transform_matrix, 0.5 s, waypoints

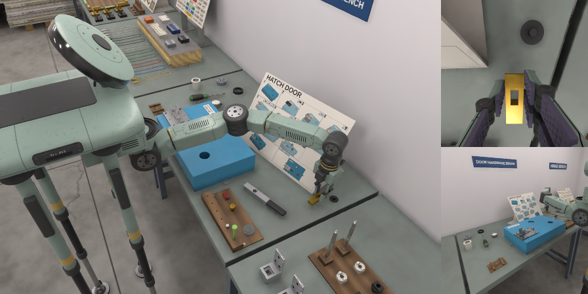R 778 -369 62, 0 0 -100, 17 -99 0, 23. Base. Camera 63 -938 1042, 34 66 -67, 89 -46 0
matrix: 0.985 0.171 0.005 0.778 0.171 -0.985 0.001 -0.369 0.005 -0.001 -1.000 0.062; gripper: 0.023
base: 0.000 0.000 0.000

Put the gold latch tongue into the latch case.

matrix: 0.765 0.644 0.001 0.730 0.644 -0.765 0.005 -0.229 0.004 -0.004 -1.000 0.110; gripper: 0.015
